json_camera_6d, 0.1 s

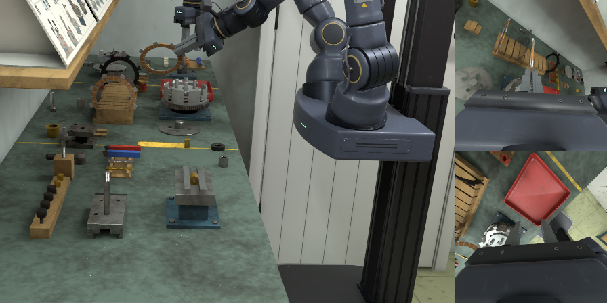R -108 -311 1942, -7 94 33, 66 -21 72, 40. L -127 -269 1712, -84 38 40, -8 -79 60, 2. Base. Camera 507, 7 -94 -33
{"right": {"position": [-0.108, -0.311, 1.942], "rotation": [-0.749, -0.264, 0.608, 0.659, -0.206, 0.723], "gripper": 0.040}, "left": {"position": [-0.127, -0.269, 1.712], "rotation": [-0.544, -0.473, -0.693, -0.076, -0.794, 0.603], "gripper": 0.002}, "base": [0.000, 0.000, 0.000]}

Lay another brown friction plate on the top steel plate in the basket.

{"right": {"position": [-0.108, -0.311, 1.942], "rotation": [-0.749, -0.264, 0.607, 0.659, -0.205, 0.724], "gripper": 0.040}, "left": {"position": [-0.111, -0.265, 1.727], "rotation": [-0.483, -0.322, -0.814, -0.064, -0.914, 0.400], "gripper": 0.000}, "base": [0.000, 0.000, 0.000]}
